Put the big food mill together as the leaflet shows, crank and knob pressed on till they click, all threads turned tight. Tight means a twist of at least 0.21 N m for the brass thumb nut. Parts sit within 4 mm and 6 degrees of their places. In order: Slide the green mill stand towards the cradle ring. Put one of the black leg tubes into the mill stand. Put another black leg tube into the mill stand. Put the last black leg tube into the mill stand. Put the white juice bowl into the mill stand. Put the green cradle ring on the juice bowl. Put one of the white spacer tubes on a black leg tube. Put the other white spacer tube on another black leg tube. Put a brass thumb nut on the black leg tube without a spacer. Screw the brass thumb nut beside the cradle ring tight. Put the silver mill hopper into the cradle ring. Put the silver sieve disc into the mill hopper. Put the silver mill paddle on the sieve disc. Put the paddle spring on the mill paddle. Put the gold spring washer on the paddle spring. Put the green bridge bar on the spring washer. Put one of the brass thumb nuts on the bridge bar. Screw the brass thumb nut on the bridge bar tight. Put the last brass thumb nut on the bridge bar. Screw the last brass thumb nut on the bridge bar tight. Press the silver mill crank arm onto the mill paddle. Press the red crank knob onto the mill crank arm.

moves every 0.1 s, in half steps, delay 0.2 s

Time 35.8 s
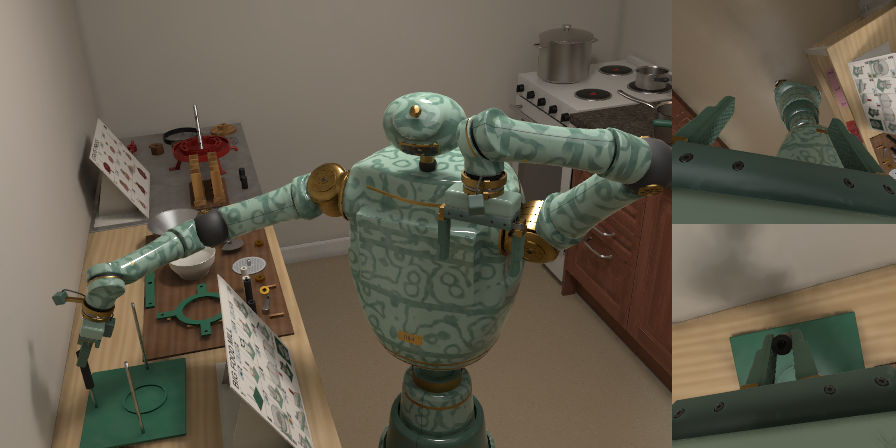C528 R333755580457590492480499598019e406700636 L543655505495600494414499551110e613623521

R500546500
R500526500500500500526
R500510500
hold
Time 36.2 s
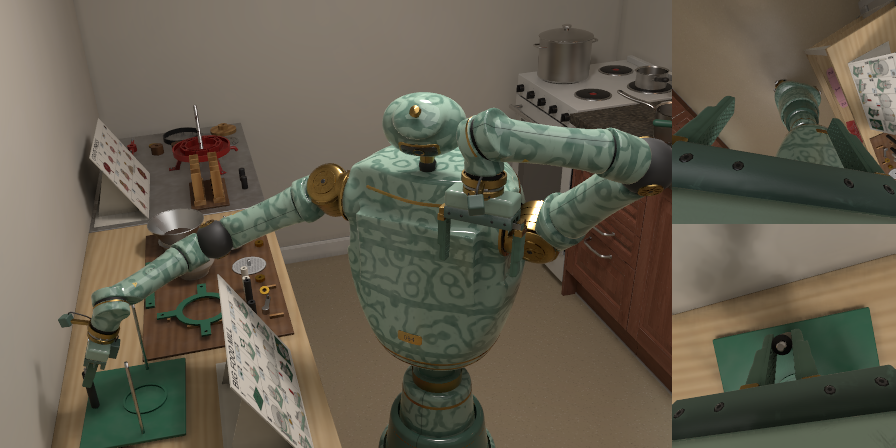C528 R333768580457590493480498598022e408706633 L543655505495600494414499551110e613623521

hold
R502494501
R501474502
R501448502
R506422508500504500500
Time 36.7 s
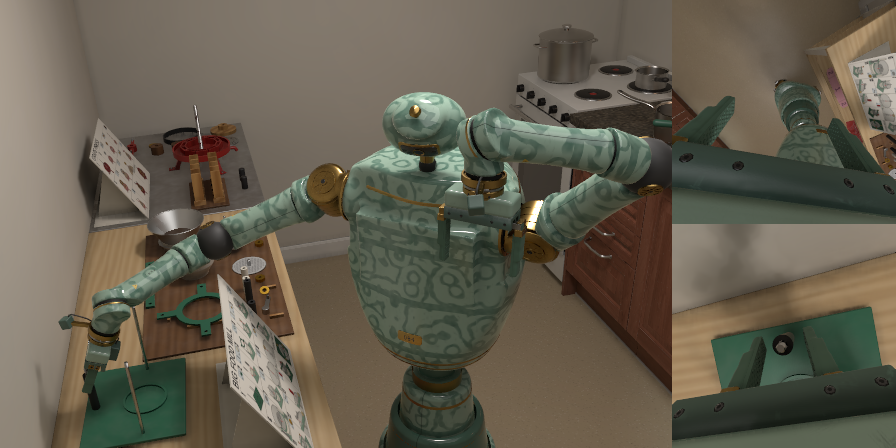C528 R333768580457590493480498598045e409707632 L543655505495600494414499551110e613623521

R515408519500510500500
R531400536500520500500
R544396555498528499500
R562404577499540498500
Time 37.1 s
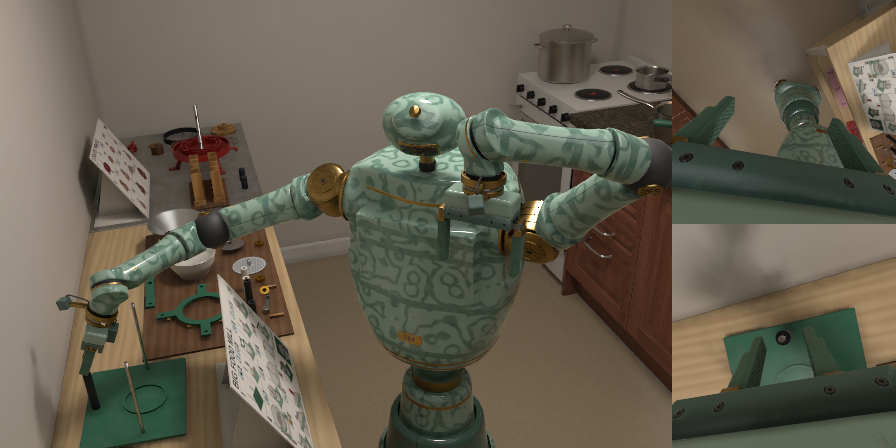C528 R334754582457590495484498599045e407700638 L543655505495600494414499551110e613623521

R576416594501550498500
R587434606501556498500
R594452612501560498500
R597476615501562498500
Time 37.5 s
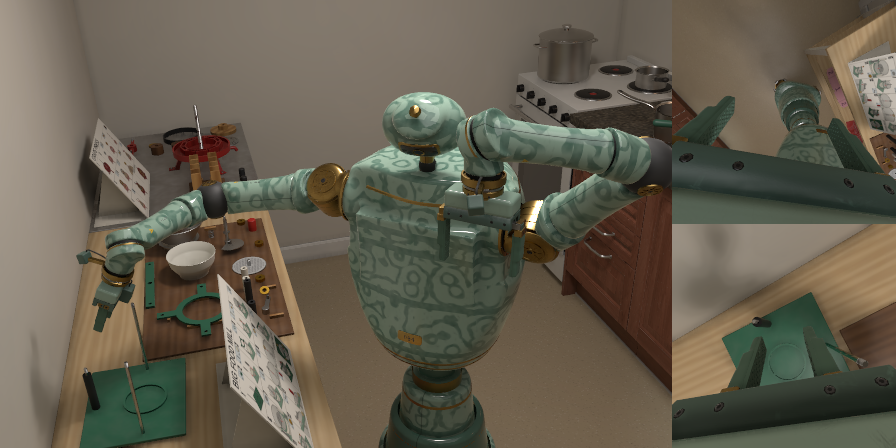C528 R346734596456590505511499599045e407687656 L543655505495600494414499551110e613623521

R599496616501562498500e545420572
R601514616501562496500e552432570
R599526616501562496500
R599536616501562498500
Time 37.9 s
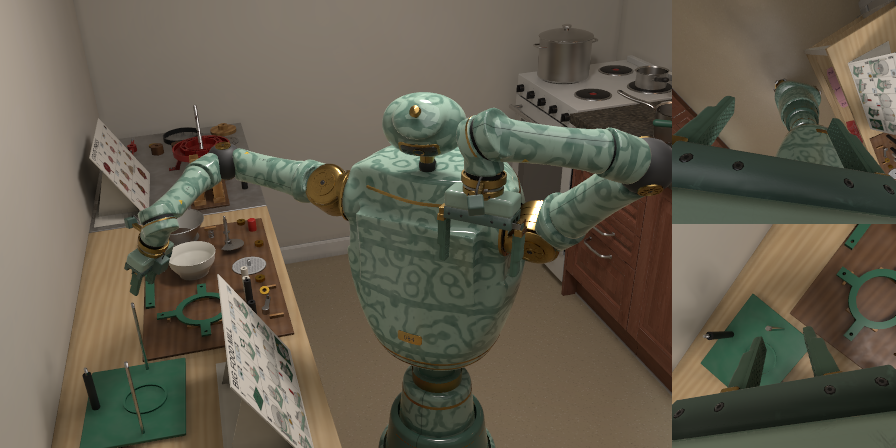C528 R366728620462590522552500586045e415670673 L543655505495600495414499551110e613623521

R599542614501562498500
R600544612499562498500
R600546610499562498500e566480551
R598548605501558498500e565490549
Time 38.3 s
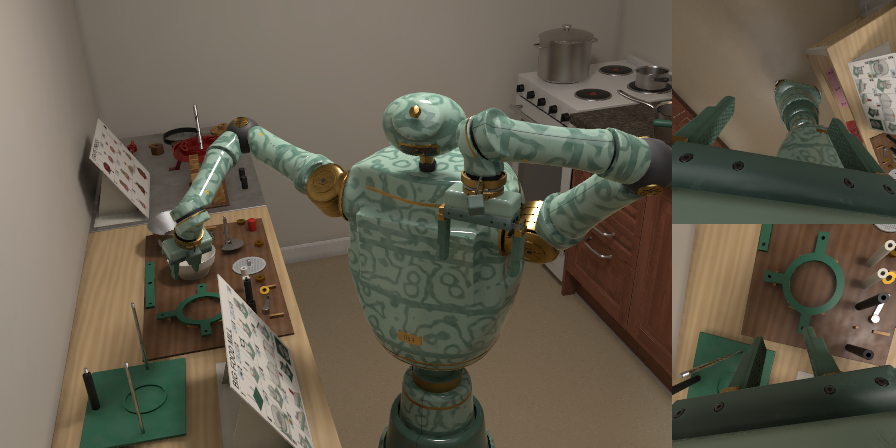C528 R386735644475590536583501555045e427659686 L543655505495600494414499551110e613623521

R589550598501554498500
R574550581501546498500
R559548562501536498500
R540540541500524500500
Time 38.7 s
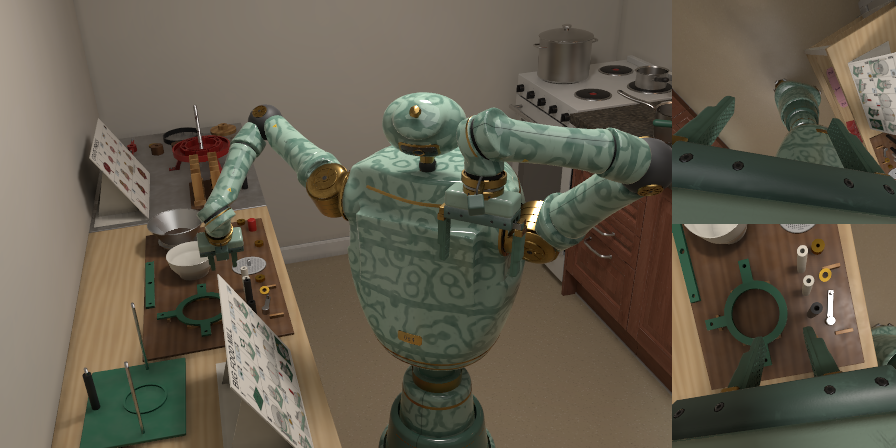C528 R407745666492590542599501517045e441656696 L543655505495600494414499551110e613623521

R524530524500514500500
R511516512
hold
R500500500
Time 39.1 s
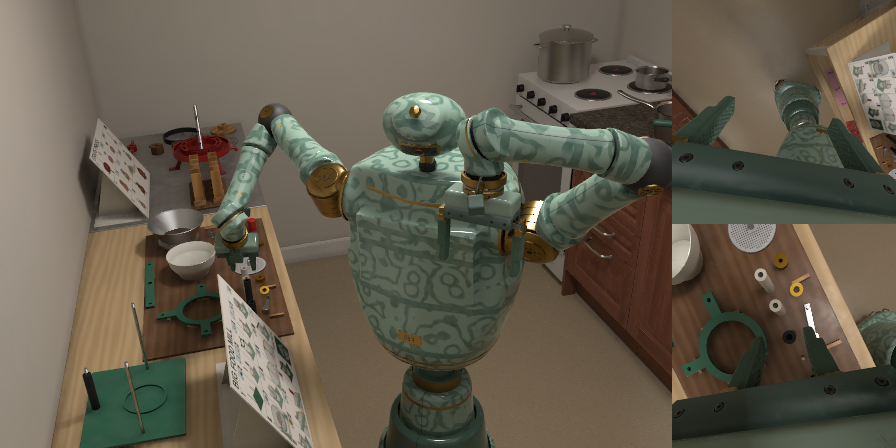C528 R416754675501591542600500497045e445657699 L543655505495600494414499551110e613623521

hold
R500500500500504500500
R502500501500512500500
R502500501500526500500
R502498501500550500500e498522506
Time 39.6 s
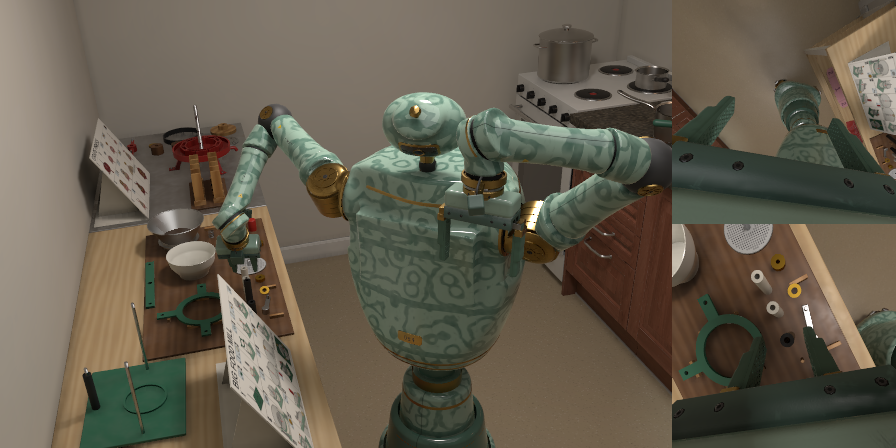C528 R416754676502590543600500496045e445658699 L543655505495600494414499551110e613623521

R502498499500570500500
R503500497498560499500
R502500499498538499500
R502500501500518500500
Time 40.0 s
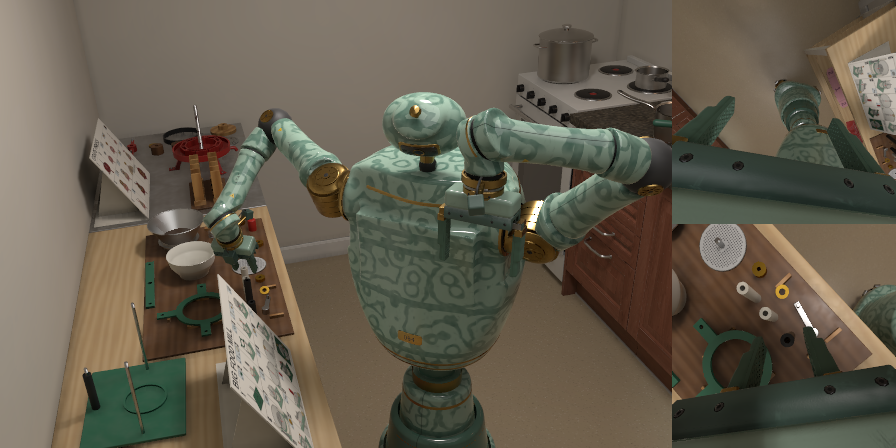C528 R417754676515591540593501463045e445662700 L543655505495600494414499551110e613623521

hold
hold
hold
R500506500500508500500
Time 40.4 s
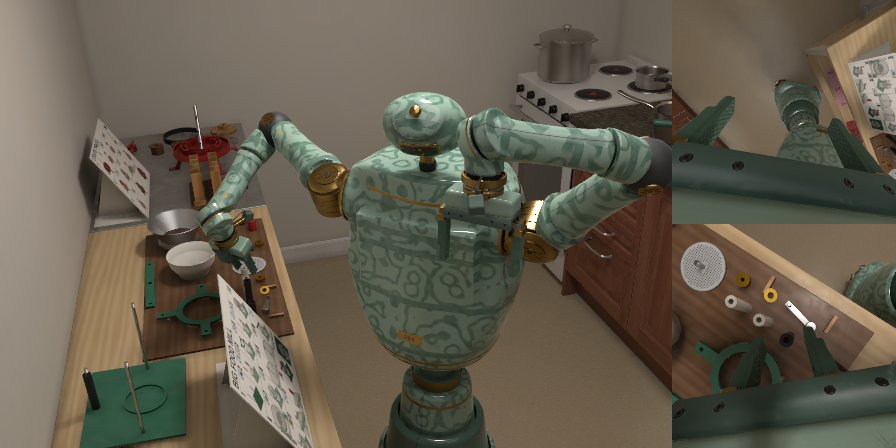C528 R417755676522591536585500447045e445663700 L543655505495600494414499551110e613623521

R500514500500518500500
R500528500500528500500
R500542500500534500500
R501550498500528500500e485538495
